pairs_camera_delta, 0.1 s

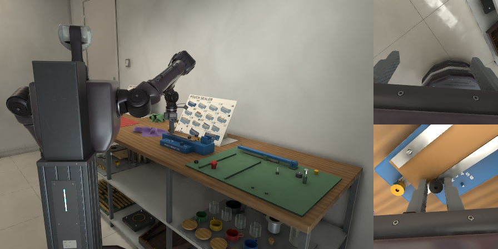R -92 38 1509, -2 97 23, 24 23 -94, 26. L -650 217 1564, -2 97 23, 100 0 7, 110. Base. Camera 1237, 2 -97 -23

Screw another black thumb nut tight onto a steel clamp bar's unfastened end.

R: position x=+0 y=+0 z=+0 grip=-24 | L: position x=+0 y=+0 z=+0 rotation rx=+0.1 ry=+0.0 rz=+0.0
